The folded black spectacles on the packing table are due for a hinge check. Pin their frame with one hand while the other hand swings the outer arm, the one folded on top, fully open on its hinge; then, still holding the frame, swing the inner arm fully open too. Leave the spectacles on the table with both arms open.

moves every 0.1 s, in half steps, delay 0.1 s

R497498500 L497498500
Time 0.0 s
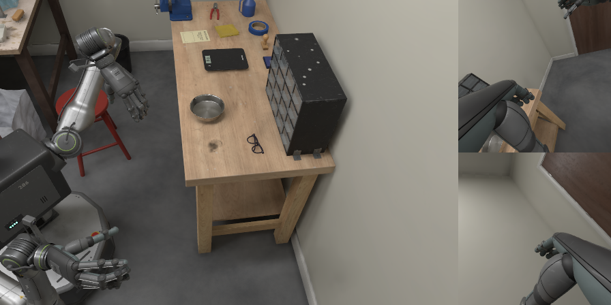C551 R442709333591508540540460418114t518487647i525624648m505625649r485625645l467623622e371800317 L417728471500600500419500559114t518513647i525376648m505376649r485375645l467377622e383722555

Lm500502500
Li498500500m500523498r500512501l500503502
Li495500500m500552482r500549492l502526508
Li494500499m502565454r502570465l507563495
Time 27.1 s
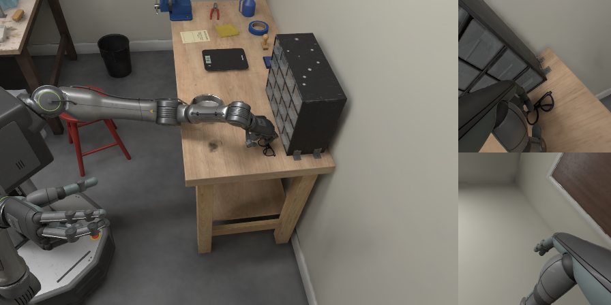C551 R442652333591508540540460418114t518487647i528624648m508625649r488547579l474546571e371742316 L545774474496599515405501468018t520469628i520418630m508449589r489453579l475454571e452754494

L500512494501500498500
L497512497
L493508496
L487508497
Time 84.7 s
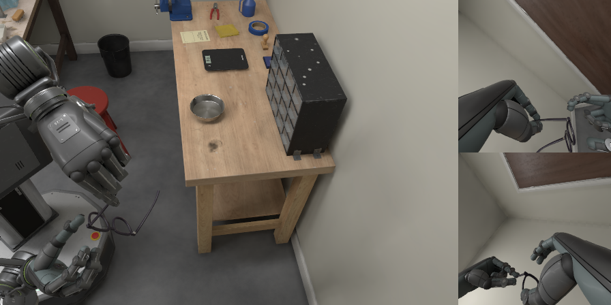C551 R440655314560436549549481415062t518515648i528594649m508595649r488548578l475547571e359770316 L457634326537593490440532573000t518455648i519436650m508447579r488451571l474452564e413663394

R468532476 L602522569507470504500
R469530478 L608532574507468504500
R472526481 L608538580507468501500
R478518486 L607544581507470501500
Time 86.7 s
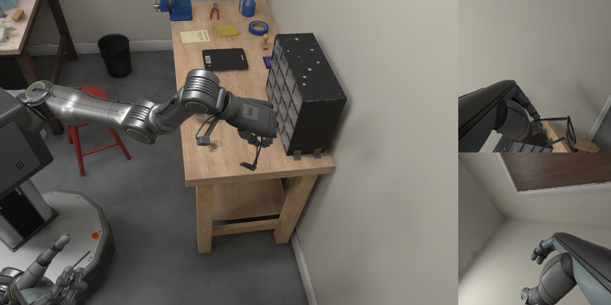C551 R434663308560436549550481415061t518516648i528594649m508595649r488548578l475547571e351777311 L530678395522593529403517517000t518455648i519436650m508447579r488451571l474452564e447690422

L555578608507478501500
L551580610506480502500
L547580611506480502500
L541580615506482502500
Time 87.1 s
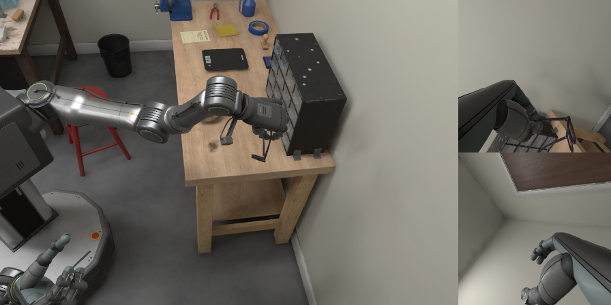C551 R434663308560436549550481415061t518516648i528594649m508595649r488548578l475547571e351777311 L540691413517592535401516506000t518455648i519436650m508447579r488451571l474452564e453700431

L536582615507482501500
L530582615506484500500
L526582617504484501500
L520582618504484501500
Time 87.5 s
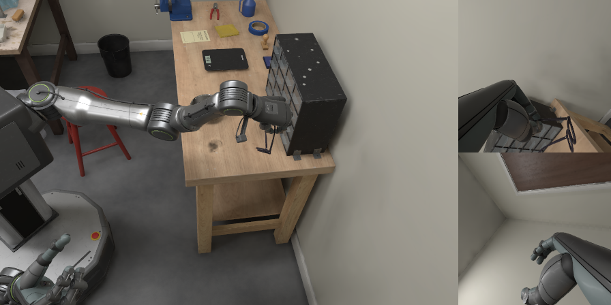C551 R434663308560436549550481415061t518516648i528594649m508595649r488548578l475547571e351777311 L546704431513591539401515497000t518455648i519436650m508447579r488451571l474452564e458711443

L515582618504484501500
L509584618504486501500
L505584617504486501500
L499584618503488503500t502494498r500499499
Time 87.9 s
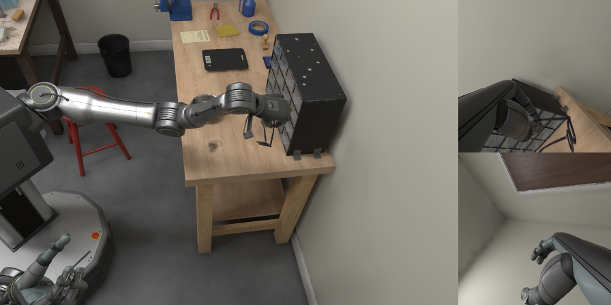C551 R434663308560436549550481415061t518516648i528594649m508595649r488548578l475547571e351777311 L549718450509590542402514489000t518455648i519436650m508447579r488451571l474452564e460723457

L494584618503488503500
L487578610503490503500
L485570600502492501500
L484556584503494500500
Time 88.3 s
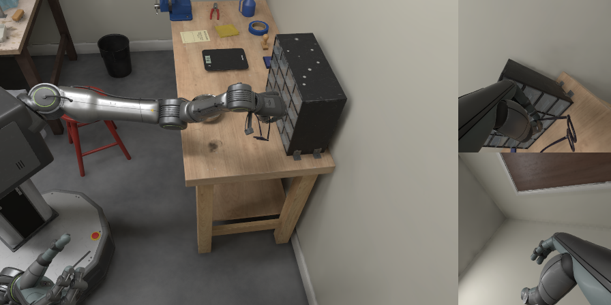C551 R434663308559436549550481415061t518516648i528594649m508595649r488548578l475547571e350777311 L548731469505590544402514484000t518455648i519436650m508447579r488451570l474452564e459734473

L485544566503494500500
L488528542
hold
L495502509
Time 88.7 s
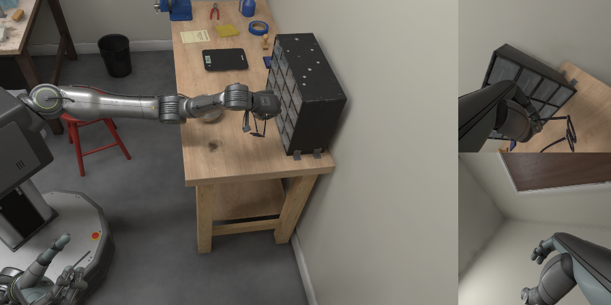C551 R434662308559436549550481415061t518516648i528594649m508595649r488548578l475547571e350777311 L546739479504589545403514481000t518455648i519436650m508447579r488451570l474452564e457740485

hold
hold
hold
hold
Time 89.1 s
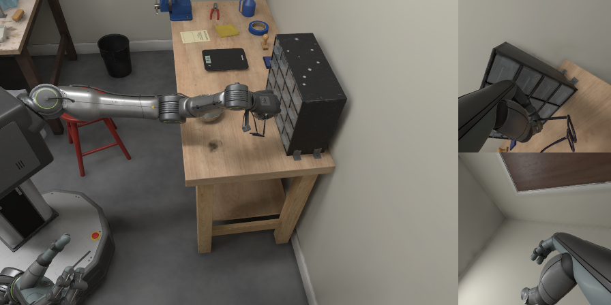C551 R434663308559436549550481415061t518516648i528594649m508595649r488548578l475547571e350777311 L546739479504589545403514481000t518455648i519436650m508447579r488451570l474452564e457740486

hold
R496498499 L497496497
R494498498 L495496496t500495499
hold
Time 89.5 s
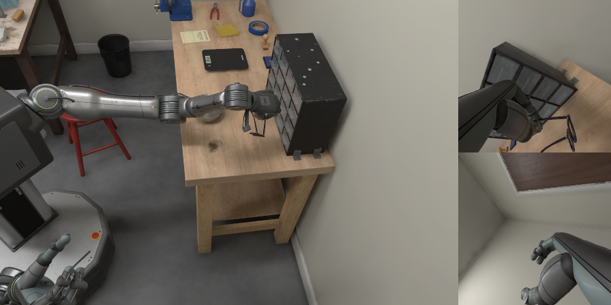C551 R434663308559436549550481415061t518516648i528594649m508595649r488548578l475547571e350777311 L546739479504589545403514481000t518455648i519436650m508447579r488451570l474452564e457740486

hold
hold
L497496500
hold
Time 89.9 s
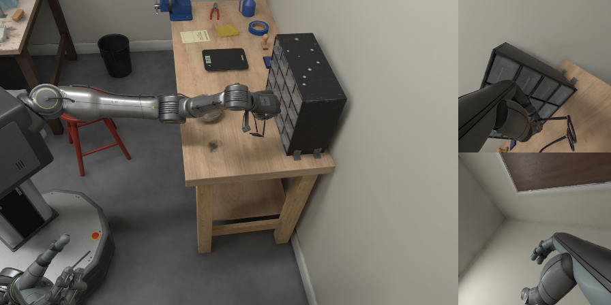C551 R433663308559436549550481415061t518516648i528594649m508595649r488548578l475547571e350777311 L546739479504589545403514481000t518455648i520436650m508447579r488451570l474452564e457740486

hold
L495508490506500500500
L496520480513500498500
L493534465525500498500
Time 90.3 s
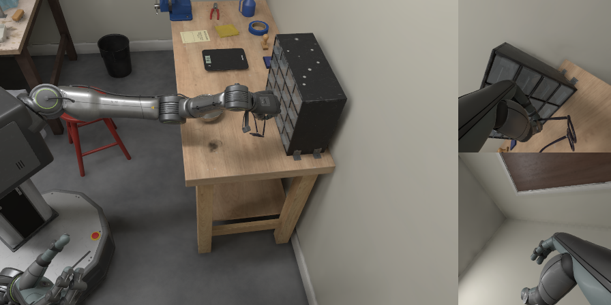C551 R433663308559436549550481415061t518516648i528594649m508595649r488548578l475547571e350777311 L546739479504589546403514481000t518455648i520436650m508447579r488451570l474452564e457741486

L494540455535500496500
L492538451538500496500
L492530454538500496500
L491524458535500496500
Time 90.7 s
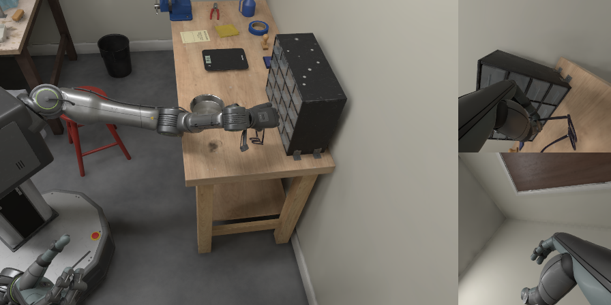C551 R434663308560436549550481415061t518516648i528594649m508595649r488548578l475547571e350777311 L545745473505579561403519484000t518455648i520436650m508447579r488451570l474452564e456749477

L491522461532500496500
L492524464532500496500
L494524464532500496500
L493526465534500497500
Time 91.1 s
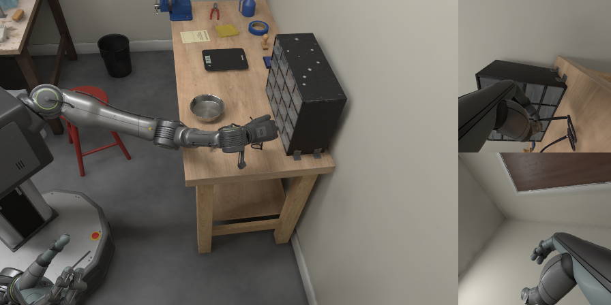C551 R433663308559436549550481415061t518516648i528594649m508595649r488548578l475547571e350777311 L545749467507567574404523488000t518455648i520436650m508447579r488451570l474452564e454756468

L493526462534500497500
L491532461538500496500
L494536458541500495500
L494536461541500495500
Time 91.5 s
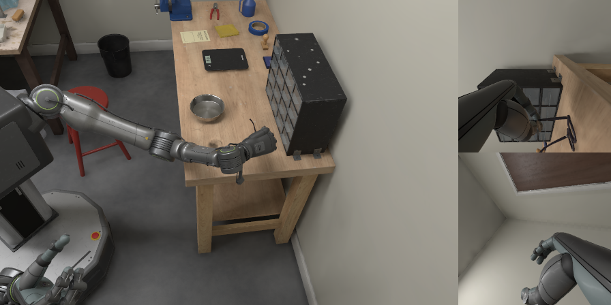C551 R433663308560436549550481415061t518516648i528594649m508595649r488548578l475547571e350777311 L544753462508552585404527492000t518455648i520436650m508447579r488451570l474452564e451763460

L493532468535500496500
L494520479
L495510490
Lt502494498i501505498
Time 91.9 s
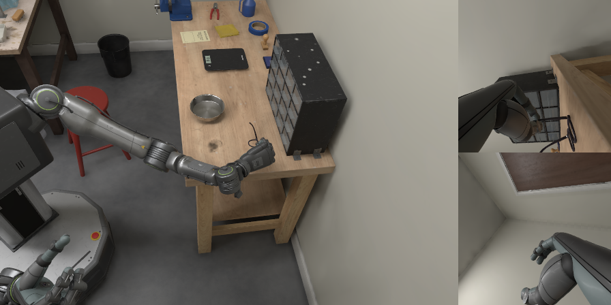C551 R434663308560436549550481415061t518516648i528594649m508595649r488548578l475547571e350777311 L544758457508536593404530497000t518455648i520436650m508447579r488451570l474452564e447770452

hold
hold
hold
Lt500496499i500504499
Lt500499500i500501500
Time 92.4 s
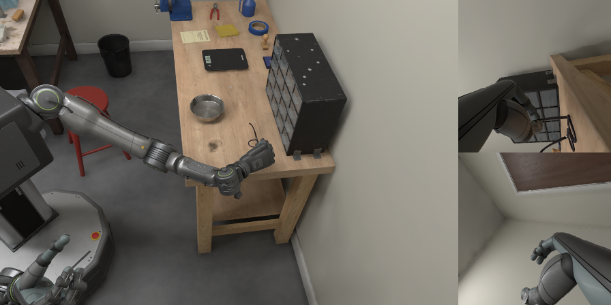C551 R433663308559436549550481415061t518516648i528594649m508595649r488548578l475547571e350777311 L544758457509535593405530498000t519455648i520436650m508447579r488451570l474452564e446770452

Lt500501500i501500500
Li500500499
Lt500501500i500499500
Lt500501500
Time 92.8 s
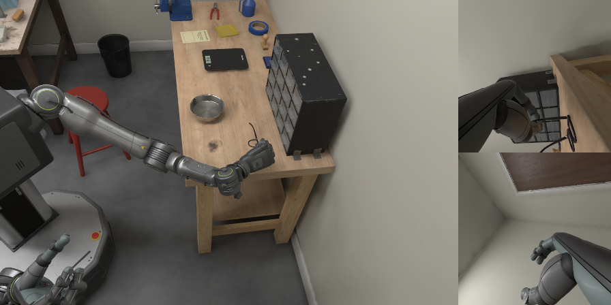C551 R433663308559436549550481415061t518516648i528594649m508595649r488548578l475547571e350777311 L544758457509535593405530498000t518456648i520435650m508447579r488451570l474452564e446770452

Lt501503500i500496500
Lt500506500i499493499m500500503r500500502l500500502
Lm500501506r500500504l500500503
Lt499502500i499496500m500501506r500500504l500500504
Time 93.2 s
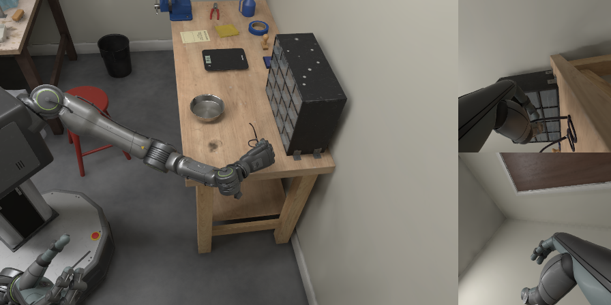C551 R433663308559436549550481415061t518516648i528594649m508595649r488548578l475547571e350777311 L544758457509535593405530498002t519459648i520432649m508448579r488451570l474452564e446770452

L496494499m499500506r500499504
L494486495m499500503r500500502l500500502
L489472488499500502500m500500503r500500502l500500502
L483454480496500502500r500501502
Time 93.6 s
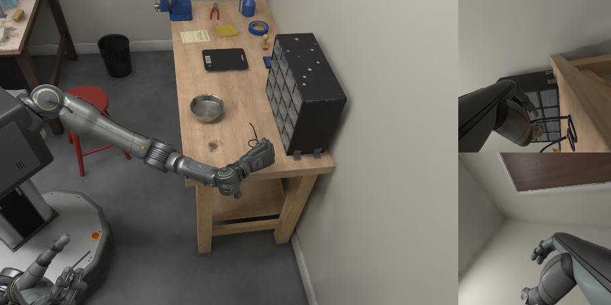C551 R433663308559436549550481415061t518516648i528594649m508595649r488548578l475547571e350777311 L544757457509535593405530498006t518461648i519427650m507448587r488450575l474452568e446770452

L475436476492500501500t500501500i499499500m500500501
L465414473487500502500t500505500i499495500l501501501
L458394472483498504500t500508500i499492500r500501501
L452382470482498506500t500511500i500489500r500501501
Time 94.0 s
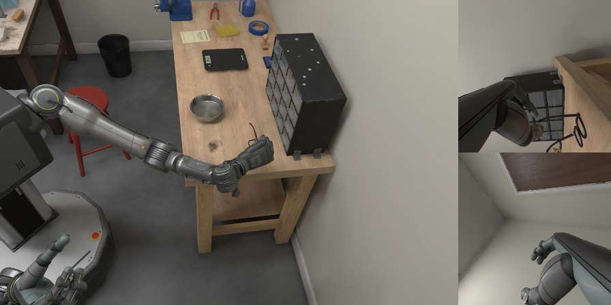C551 R433663308559436549550481415061t518516648i528594649m508595649r488548578l475547571e350777311 L541749454508539592404529497007t518462648i518426649m507448588r488451577l474452570e448767450

L451382471482498506500l501501501
L456394475486498504500
L462412480489498504500
L474442488493498502500
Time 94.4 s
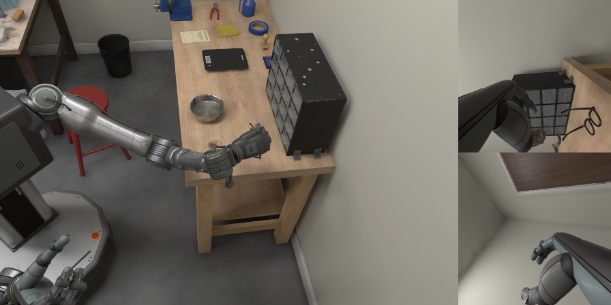C551 R433663308559436549550481415061t518516648i528594649m508595649r488548578l475547571e350777311 L534732449507547588404526494023t518473648i518416650m507448588r488452578l475454571e451757446

L485468493
hold
hold
hold
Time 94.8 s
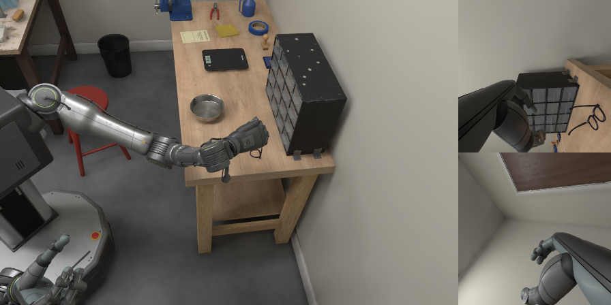C551 R433663308559436549550481415061t518516648i528594649m508595649r488548578l475547571e350777311 L531726447506550586403525492023t518473648i518415650m507448588r488452578l475454571e452753445

hold
hold
hold
hold
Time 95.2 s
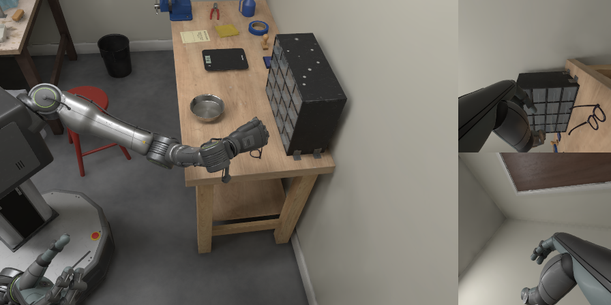C551 R433663308559436549550481415061t518516648i528594649m508595649r488548578l475547571e350777311 L531725447506550586403525492023t518473648i518415650m507448588r488452578l475454571e452753444

hold
hold
hold
hold
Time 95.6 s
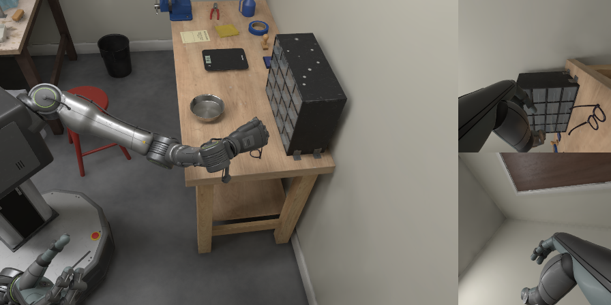C551 R433663308559436549550481415061t518516648i528594649m508595649r488548578l475547571e350777311 L531725447506550586403525492023t518473648i518415650m507448588r488452578l475454571e452753444

done
